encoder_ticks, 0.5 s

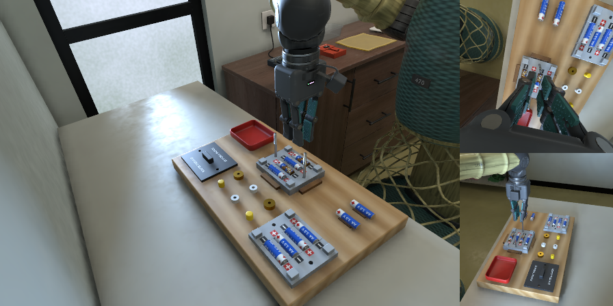R joints 121 12 72 91 -60 -79 -29, 703 144 159, 0 0 -100, 98 19 0, 14. Torso joints 479. Camera 982 591 504, -22 -77 -60, -93 35 -11
3420,2186,2862,3086,1366,1144,1714,14,479

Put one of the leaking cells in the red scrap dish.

3401,2227,2829,3185,1320,1205,1754,14,478
